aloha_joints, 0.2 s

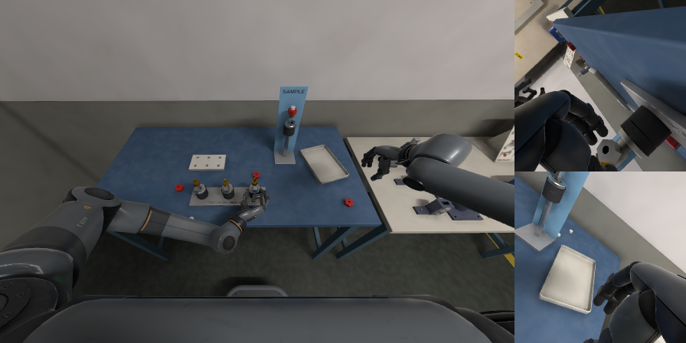R joints -19 94 -2 124 55 -41 47, 501 -400 223, 0 1 -100, 100 0 0, 43, tips 16 17 123, 26 77 124, 6 76 124, -13 40 67. L joints 49 42 -111 93 -71 -61 46, 488 12 93, 100 2 1, -2 99 14, 35, tips 16 -21 123, 26 -73 125, 6 -73 124, -13 -40 67. Torso joints 799. Base. Head 0 52. Camera 125 0 697, 62 0 -79, 0 -100 0
[0.862, 0.731, -1.936, 1.617, -1.247, -1.071, 0.797, 0.37, 0.016, -0.021, 0.123, 0.026, -0.073, 0.125, 0.006, -0.073, 0.124, -0.013, -0.040, 0.067, -0.332, 1.644, -0.035, 2.170, 0.959, -0.716, 0.822, 0.44, 0.016, 0.017, 0.123, 0.026, 0.077, 0.124, 0.006, 0.076, 0.124, -0.013, 0.040, 0.067, 0.799, 0.000, 0.000, 0.000, 0.000, 0.907]

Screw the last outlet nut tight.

[0.795, 0.641, -1.910, 1.409, -1.460, -1.281, 1.330, 0.37, 0.017, -0.021, 0.123, 0.025, -0.073, 0.125, 0.006, -0.073, 0.124, -0.013, -0.040, 0.066, -0.333, 1.644, -0.034, 2.169, 0.959, -0.715, 0.821, 0.45, 0.017, 0.017, 0.124, 0.026, 0.077, 0.124, 0.006, 0.076, 0.124, -0.013, 0.040, 0.066, 0.799, 0.000, 0.000, 0.000, -0.001, 0.907]
